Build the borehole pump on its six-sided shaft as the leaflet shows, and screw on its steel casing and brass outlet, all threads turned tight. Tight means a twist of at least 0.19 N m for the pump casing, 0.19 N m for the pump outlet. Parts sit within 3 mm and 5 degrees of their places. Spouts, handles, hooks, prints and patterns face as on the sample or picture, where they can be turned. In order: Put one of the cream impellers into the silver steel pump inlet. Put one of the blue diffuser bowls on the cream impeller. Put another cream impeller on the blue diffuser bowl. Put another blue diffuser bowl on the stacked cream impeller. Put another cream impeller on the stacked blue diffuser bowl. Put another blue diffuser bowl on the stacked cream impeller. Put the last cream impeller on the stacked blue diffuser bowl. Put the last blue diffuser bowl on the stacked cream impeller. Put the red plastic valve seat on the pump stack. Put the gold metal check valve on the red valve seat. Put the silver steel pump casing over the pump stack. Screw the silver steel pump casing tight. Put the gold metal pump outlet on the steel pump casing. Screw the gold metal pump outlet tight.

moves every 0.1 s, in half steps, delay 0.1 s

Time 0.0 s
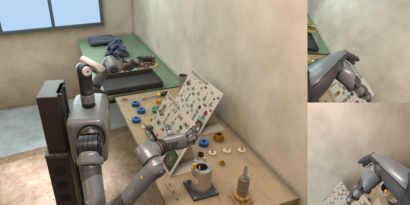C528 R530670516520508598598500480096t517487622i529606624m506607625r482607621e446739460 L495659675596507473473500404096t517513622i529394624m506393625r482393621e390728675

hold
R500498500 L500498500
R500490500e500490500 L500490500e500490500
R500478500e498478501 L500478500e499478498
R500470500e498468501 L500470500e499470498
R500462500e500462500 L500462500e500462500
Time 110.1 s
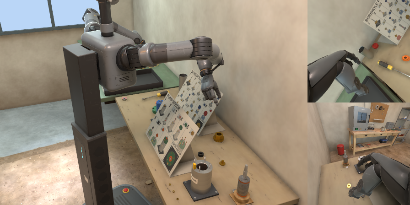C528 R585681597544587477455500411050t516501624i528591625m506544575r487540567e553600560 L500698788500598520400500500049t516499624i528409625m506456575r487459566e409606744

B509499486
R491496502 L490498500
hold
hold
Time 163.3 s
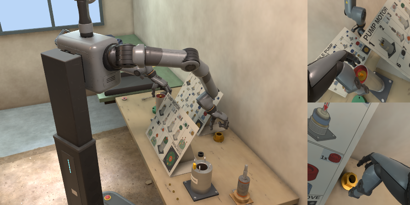C528 R596744630500600500600500497050t517501624i528591625m506544575r487540566e543623589 L510716678500600499400500500074t517499624i528408625m506408625r487460567e398663700

L502500499503392500500
L503502500503392500500
L500502500501392502500e553534426
L499502498501400502500
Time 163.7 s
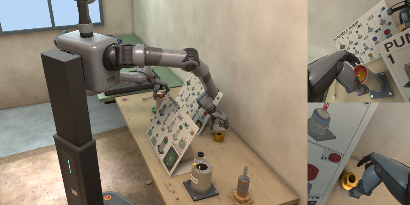C528 R596744630500600500600500497050t517501624i528591625m506544575r487540566e543623589 L510716678500600499432499427074t517499624i528408625m506408625r487460567e405675683

L499500498503422500500
L499500498501444502500e539502460
L497500500501468502500
L498500501501484502500
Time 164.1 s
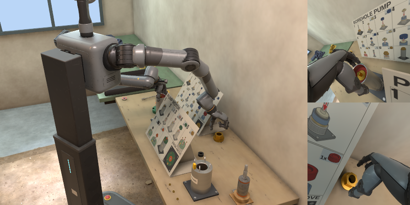C528 R597744630500600500600500497050t517501624i528591625m506544575r487540566e543623589 L510716677501600500468500405074t517499624i528408625m506408625r487460567e413677674

hold
hold
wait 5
Lt500497500i500503500m500504500
L498500501t500491500i499509500m500509500
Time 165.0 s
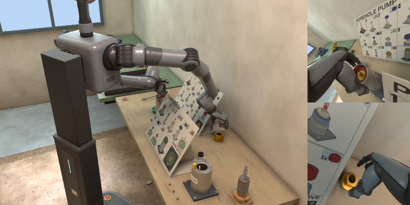C528 R596744630500600500600500497050t517501624i528591625m506544575r487540566e543623589 L510716678500600500472500404072t517498624i528409625m506409625r487460567e414677673

Lt500497500i500501500m500501500
L498500501500504500500t500488500i500505500m500505499r500500498
L500500500500514500500t500497500m500504500r500501500
L500500500500528500500t500502500m500505500r500500501
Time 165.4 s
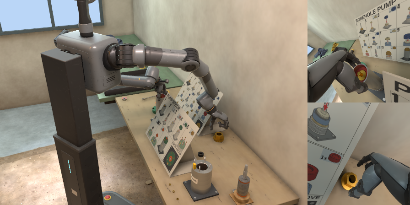C528 R596744630500600500600500497050t517501624i528591625m506544575r487540566e543623589 L510716678500600500467500405060t517491624i527415625m506415624r487460566e413677674

L500500500500558500500t500496500m500502500r500500501
L500500500500584500500t501482499i500506500m500507499r500499498e442486568
L500498500499596498500t501471496i499511499m500512498r500500497
L500498500499600498500t502470495i499513499m500513497r500500497
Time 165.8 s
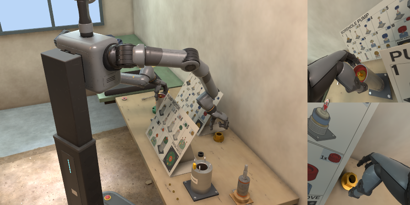C528 R596744630500600500600500497050t517501624i528591625m506544575r487540566e543623589 L510716678500600500422500438057t517490624i527416625m506416625r487459565e403674686

L500498500500600497500t502470495i499515499m500516497r500500497e464448576
L501498502499598498500t502471495r500500497
L501498502500598500500t502473496i499513499m500515497r500500497
L501498502500598500500t501476496i499512499m500513497r500500497
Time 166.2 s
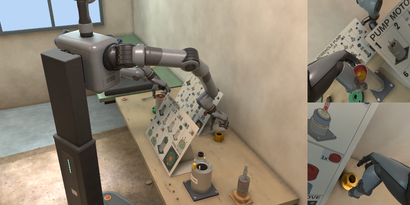C528 R596744630500600500600500497050t517501624i528591625m506544575r487540566e543623589 L510716678500600501400500509057t517490624i527416625m506416625r487460561e399660702

L501498502500592500500t501478497i499511499m500512498
L501498502500588500500t501480497i499509499m500511498r500499497
L503498503500588500500m500510498
L503498503500588500500t501481498
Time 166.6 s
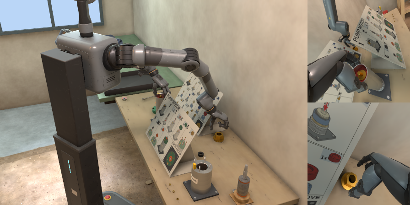C528 R596744630500600500600500497050t517501624i528591625m506544575r487540566e543623589 L510717678500600501423499564057t517490624i527416625m506416625r487459558e406647709

L501498502500592500500t500482498r500499499
L503498500498596501500
L503498500500600503500r500499499
L501498502501600502500
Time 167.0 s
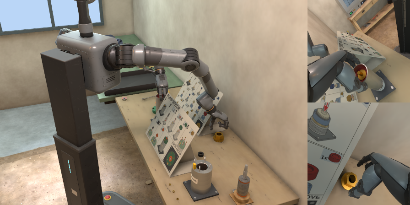C528 R596743630500600500600500497050t517501624i528591625m506544575r487540566e543623589 L510717678501600500483500599057t517490624i527416625m506416625r487458557e422644703

L500498500500578500500
L500498500500536500500
L500498500501510502500
hold
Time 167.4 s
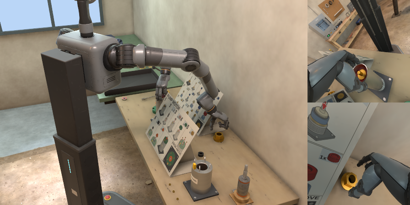C528 R597744630500600500600500497050t517501624i528591625m506544575r487540566e543623589 L510716678501600500527500596057t517490624i527416625m506416624r486457556e437642691

hold
Lt500491499i500505500m500505499
L501498502500498500500t501500500i500500501m500501500
L501498502500492500500t501501500i500499500m500499500
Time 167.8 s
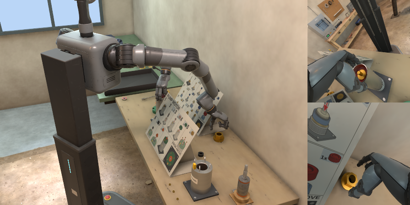C528 R596744630500600500600500497050t517501624i528591625m506544575r487540566e543623589 L510716678500600500528500596058t517490623i527416625m506415624r486457556e438641690

L500498500500482500500t500502500i500499500m500499500
L500500500500448500500t500502500i500499500m500498500e446510547
L500500500500412500500t500502500i500498500m500498500
L497498500498396501500t500507500i501493500m500494500r500501504
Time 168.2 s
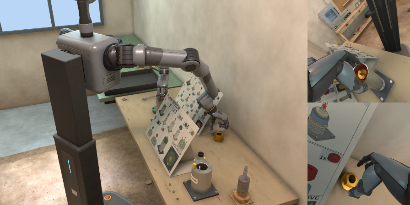C528 R597744630500600500600500497050t517501624i528591625m506544575r487540566e543623589 L511716678500600501499499600063t517493623i527413625m506413625r486457556e432643695

L496498501499394498500t500506500m500495500r500501505e401508558
L496500498499402498500i500497500r500501505
L498500494497410500500r500501505e427526518
L501500494499414498500i500501500r500501505e435546499
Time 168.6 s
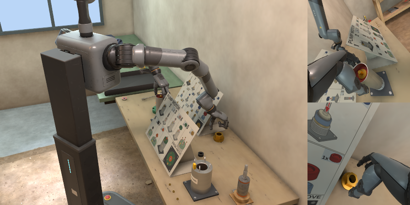C528 R596743630500600500600500497050t517501624i528591625m506544575r487540566e543623589 L510716678499600501424499565074t517499624i528407625m506408625r487459562e408647708

L502500496499416498500r500501504
L500500497499414498500
L499500498500406497500
L499502498502398499500
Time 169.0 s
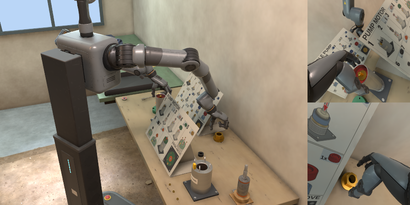C528 R596744630500600500600500497050t517501624i528591625m506544575r487540566e543623589 L510716678499600500400499504074t517499623i528408625m506408625r487460566e399660702

L502500499500392500500
L502500499500392500500
L502502499503392500500e549544421
L500502500503396500500e561524429
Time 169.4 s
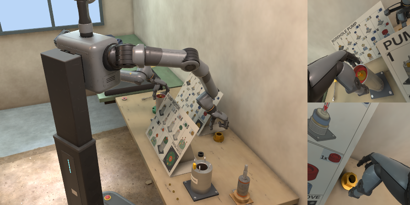C528 R596744630500600500600500497050t517501624i528591625m506544575r487540566e543623589 L510716678500600499422499438074t517499623i528408625m506408625r487460566e401672689

L499502498501416502500
L499502498501440502500
L497500500501464502500
L497498500501482502500
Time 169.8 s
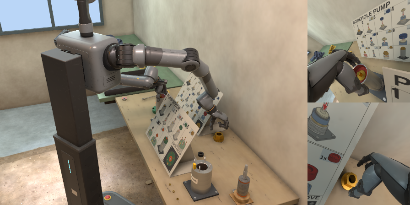C528 R597744630500600500600500497050t517501624i528591625m506544575r487540566e543623589 L510716678501600500467500406074t517499623i528408625m506408625r487460566e412676676

L500500500500492500500
L500500500500498500500
hold
hold
Lt500497500i500502500m500503500
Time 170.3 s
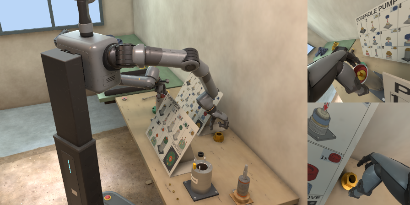C528 R596744630500600500600500497050t517501624i528591625m506544575r487540566e543623589 L510716678500600500472500404074t517499623i528408625m506408625r487460566e414676674

Lt500491500i499507500m500508500
L500500500500502500500t500498500i500499500m500501500
L500500500500504500500t500491500i500503500m500504500r500500499
L500500500500514500500t500498500r500500501
L500498500500528500500t499500500m500505500r500500501e480496529
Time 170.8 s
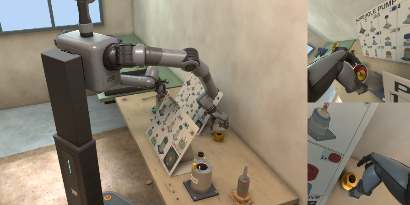C528 R596744630500600500600500497050t517501624i528591625m506544575r487540566e543623589 L510716678500600500471500404065t517493624i527410625m506412625r487460566e414676674

L498498501502558499500t500502500i500504500m500501500
L500500500500584500500i500504500
L498500501500596500500i500504500m500499500e444470574
L500498500499600498500t500489500m500505499r500500499
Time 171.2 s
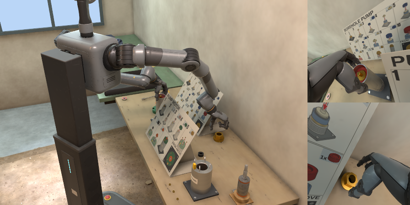C528 R596744630500600500600500497050t517501624i528591625m506544575r487540566e543623589 L510716678500600500428500431062t517494624i527415625m506415625r487460567e404672688

L499498498499600498500t501478498i499508499m500511498r500500497
L499498498500598500500t501470495i499514498m500514497
L500498500500598500500t501472496i499514499r500500497e505418569
L503498500499598498500t502471495i499516499m500517497r500500497
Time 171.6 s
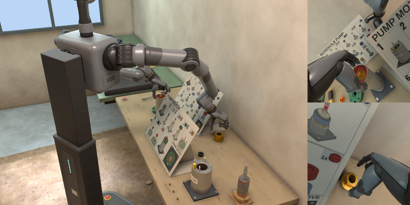C528 R596744630500600500600500497050t517501624i528591625m506544575r487540566e543623589 L510716678499600501401499490057t517490624i527416625m506416624r487460565e399663699

L501498502499592498500t502474496i499514499m500515498r500500497
L503498503500584500500t502476497i499512499m500513498r500500497e547434523
L503498503500584500500t502478497i499511499m500512498r500500497
L503498503498586501500t501480498i499510499m500511498
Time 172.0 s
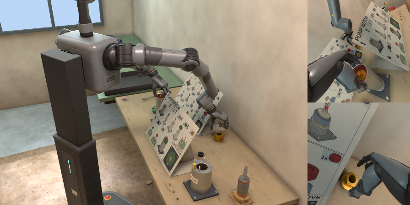C528 R596744630500600500600500497050t517501624i528591625m506544575r487540566e543623589 L510717678500600501417499556057t517490624i527417625m506417625r487460561e406646709

L501498502498592501500t500482498i499509499m500510498r500499498
L503498500500596500500t500483498r500499498
L503500500500600500500
L503500500500600500500r500499499
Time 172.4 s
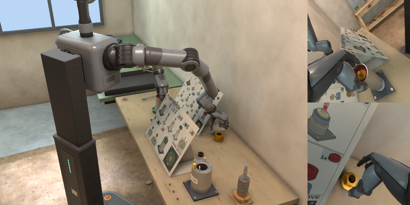C528 R596743630500600500600500497050t517501624i528591625m506544575r487540566e543623589 L510717678501600501481500598057t518490624i527416625m506416624r487459558e427643700

L502498499501580502500t499482498i499510499
L500498500501540502500
Lt499481498i499511500r500499499
L500498500
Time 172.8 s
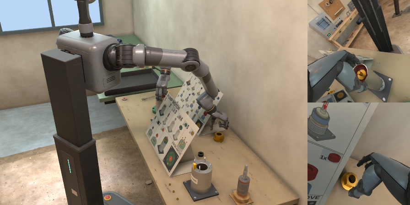C528 R597744630500600500600500497050t517501624i528591625m506544575r487540566e543623589 L510716678501600500527500596057t518490624i527416624m506417624r487458557e437641691

hold
Lt500489499i500506499m500506499
Lt501499500i500501500m500501500
L501500502500496500500t501501500i500499500m500499500
